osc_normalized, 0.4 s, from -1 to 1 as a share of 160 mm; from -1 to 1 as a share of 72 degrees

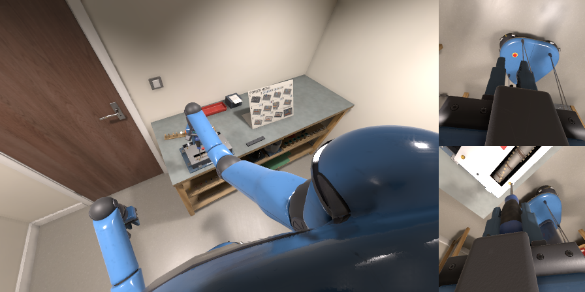R 659 -185 1072, 0 0 -100, -54 -84 0, 30. L 411 231 1003, 1 0 -100, 0 -100 0, 22. Base. Head -27 52. Camera 98 -34 1763, 55 -28 -79, -45 -89 0

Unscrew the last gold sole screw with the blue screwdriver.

[0.001, -0.018, -0.001, 0.002, 0.003, -0.675, 1.00, 0.000, 0.000, 0.000, 0.000, 0.000, 0.000, 0.54, 0.000, 0.000, 0.000, 0.000, 0.000]
